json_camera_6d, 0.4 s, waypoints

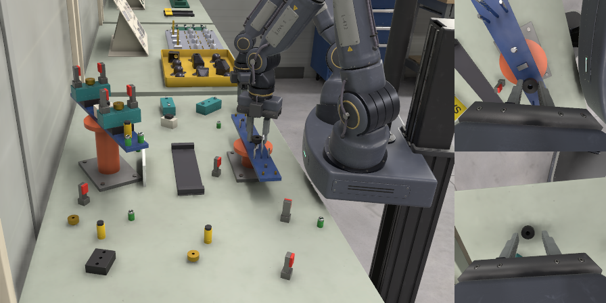R 53 -180 1788, -4 89 45, 17 45 -88, 49. L 82 -38 1349, -4 89 45, 94 19 -29, 31. Base. Camera 1536, 4 -89 -45
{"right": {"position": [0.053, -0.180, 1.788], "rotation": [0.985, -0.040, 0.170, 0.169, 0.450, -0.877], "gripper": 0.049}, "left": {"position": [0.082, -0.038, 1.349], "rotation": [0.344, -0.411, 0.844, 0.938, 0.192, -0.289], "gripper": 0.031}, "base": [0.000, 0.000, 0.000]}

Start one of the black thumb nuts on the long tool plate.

{"right": {"position": [0.053, -0.181, 1.789], "rotation": [0.985, -0.040, 0.170, 0.169, 0.450, -0.877], "gripper": 0.049}, "left": {"position": [0.082, -0.034, 1.351], "rotation": [0.344, -0.411, 0.844, 0.938, 0.192, -0.289], "gripper": 0.000}, "base": [0.000, 0.000, 0.000]}
